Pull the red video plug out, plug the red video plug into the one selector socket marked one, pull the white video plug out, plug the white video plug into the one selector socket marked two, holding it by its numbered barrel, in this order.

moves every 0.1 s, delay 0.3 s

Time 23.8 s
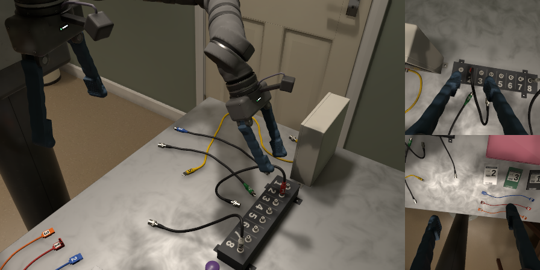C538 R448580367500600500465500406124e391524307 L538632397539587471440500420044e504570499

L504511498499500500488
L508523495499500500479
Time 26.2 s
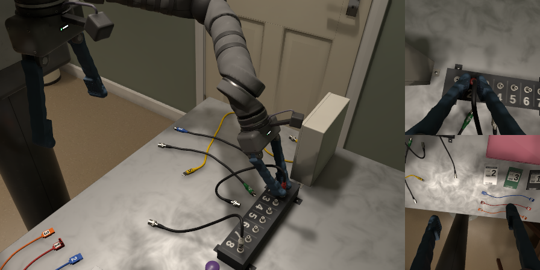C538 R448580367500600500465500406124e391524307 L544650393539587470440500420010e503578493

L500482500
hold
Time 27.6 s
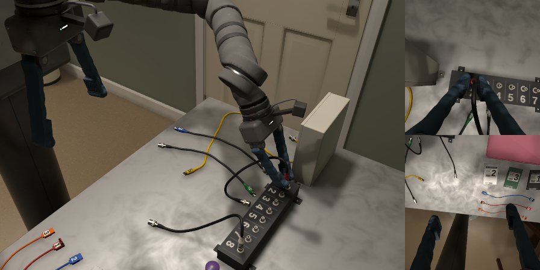C538 R448580367500600500465500406124e391524307 L545644395539587469439500421010e504575495

L503502503500501500500
L501501501
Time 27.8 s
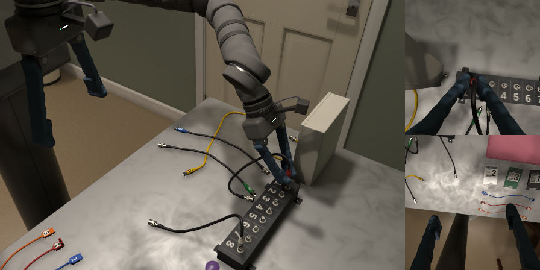C538 R448580367500600500465500406124e391524307 L547645397538587469437500422010e504575498

hold
L500500500500500500500
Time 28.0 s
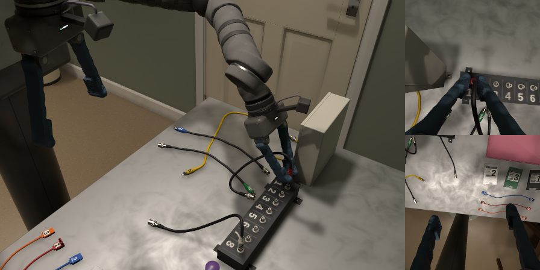C538 R448580367500600500465500406124e391524307 L548645398539586468436500423010e503575499

hold
hold
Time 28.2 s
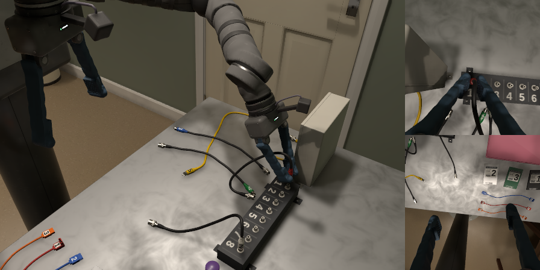C538 R448580367500600500465500406124e391524307 L549645399538587468436500423010e503575500

L500503500
L500507500
L500510500500501500500
L499511500500502500500
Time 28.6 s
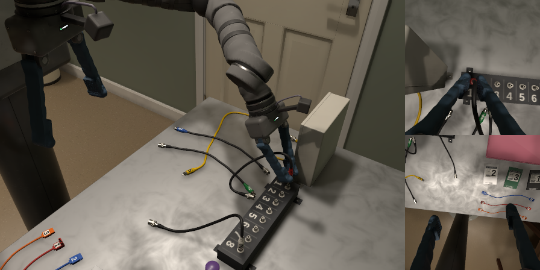C538 R448580367500600500465500406124e391524307 L549645399538587468436500423010e503575500

L499511501500505500500
L499510501500508500500
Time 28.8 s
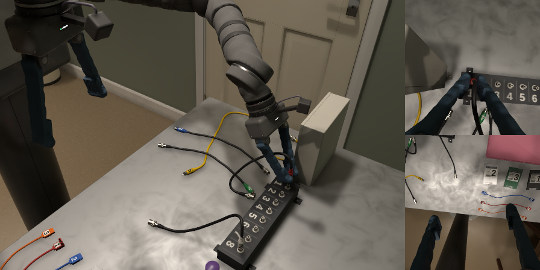C538 R448580367500600500465500406124e391524307 L549646399538587468436500423010e503576500

L499511501501509501500e500499503
L499512501501510501500e501496502
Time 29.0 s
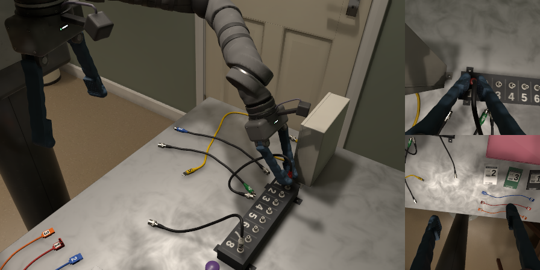C538 R448580367500600500465500406124e391524307 L549648399538587468435500424010e503577499

L499513501501509501500
L499513501501508501500
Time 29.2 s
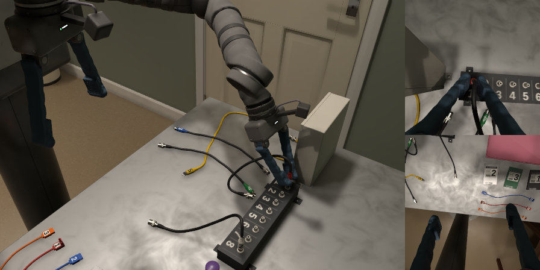C538 R448580367500600500465500406124e391524307 L549649399537586466433500426010e503577500

L499513501501506501500
hold
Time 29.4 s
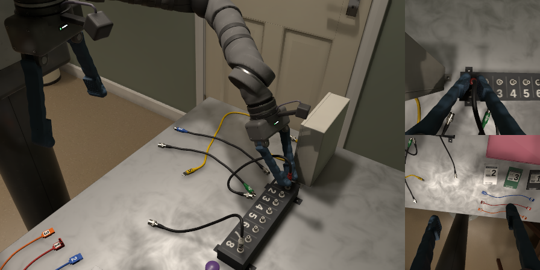C538 R448580367500600500465500406124e391524307 L549649399535586464429500430010e503576501

hold
hold
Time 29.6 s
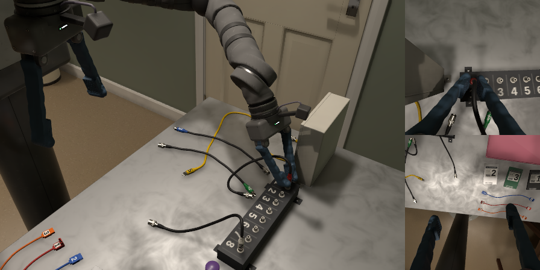C538 R448580367500600500465500406124e391524307 L549650399533586462425499433010e503576501

hold
L499506501
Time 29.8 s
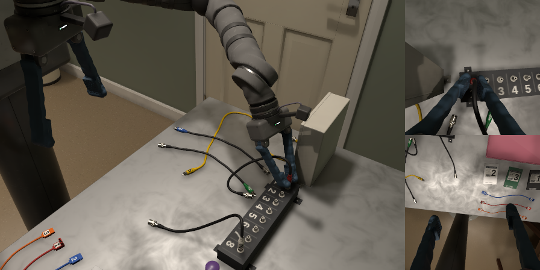C538 R448580367500600500465500406124e391524307 L549650399533586461424500435010e503576502

L500502501
L500500500
L500499500500500500500
L500498500
